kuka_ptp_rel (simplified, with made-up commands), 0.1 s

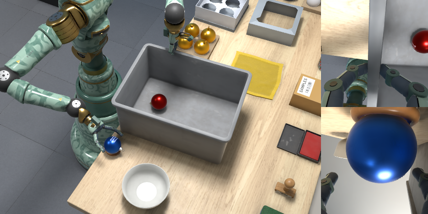R joints 116 108 -132 121 -11 -30 -7, 388 -423 960, 93 -22 -28, 18 97 -16, 77, tips 0 -44 96, 0 44 97. L joints 110 3 -85 65 -78 101 -21, 437 -57 1079, 0 0 -100, 8 -100 0, 6, tips 0 9 95, 0 -9 96. Torso joints 359. Camera 834 -908 2036, -28 52 -81, 89 46 -1

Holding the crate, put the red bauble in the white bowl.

R: PTP_REL {A1 -4.09, A2 -0.77, A3 9.71, A4 0.59, A5 13.14, A6 -3.61, A7 -7.69}
R: GRIP(78.3)
L: GRIP(0.0)
